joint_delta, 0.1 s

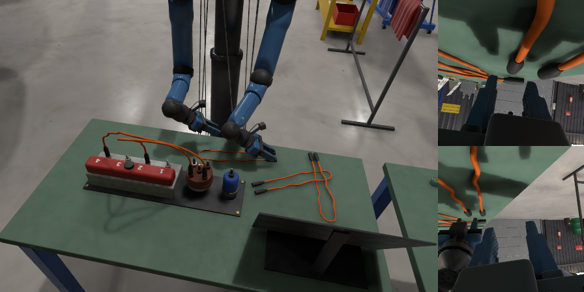R joints 5 -2 102 56 -106 83, 400 -65 96, -11 81 -58, -97 -21 -11, 37. L joints -28 20 64 -50 -108 -69, 499 177 43, 2 82 -57, -100 3 0, 34. Torso joints 786. Base. Camera 1365 -100 930, -72 4 -70, 2 100 3

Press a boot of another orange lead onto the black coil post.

L503504464509525525500 B500500500
